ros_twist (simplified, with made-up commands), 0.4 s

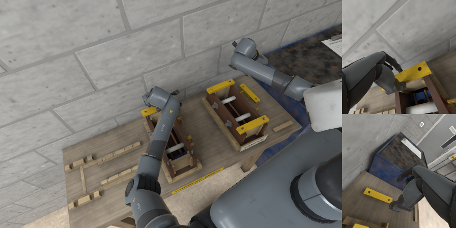R 541 -530 195, 1 -2 -100, -27 -96 2, 42, tips 17 6 123, 27 86 125, 6 44 75, -13 40 67. L 665 9 178, 1 0 -100, -100 -3 -1, 15, tips 17 -23 123, 25 -65 125, 6 -45 64, -14 -43 56. Base. Camera 99 185 931, 52 -23 -82, -53 -84 -10

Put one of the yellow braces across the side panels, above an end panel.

right_twist: {linear: {x: 0.000, y: 0.000, z: 0.000}, angular: {x: 0.00, y: 0.00, z: 0.00}}
right_gripper: {position: 0.042}
right_thumb: {thumb_x: 0.000, thumb_y: 0.000, thumb_z: 0.000}
right_index: {index_x: 0.000, index_y: 0.000, index_z: 0.000}
right_middle: {middle_x: 0.000, middle_y: 0.000, middle_z: 0.000}
right_ring: {ring_x: 0.000, ring_y: 0.000, ring_z: 0.000}
left_twist: {linear: {x: 0.000, y: -0.002, z: -0.003}, angular: {x: 0.00, y: 0.00, z: 0.00}}
left_gripper: {position: 0.000}
left_thumb: {thumb_x: 0.000, thumb_y: 0.000, thumb_z: 0.000}
left_index: {index_x: 0.000, index_y: 0.000, index_z: 0.000}
left_middle: {middle_x: 0.000, middle_y: 0.000, middle_z: 0.000}
left_ring: {ring_x: 0.000, ring_y: 0.000, ring_z: 0.000}
cmd_vel: {linear: {x: 0.000, y: 0.000}, angular: {z: 0.000}}
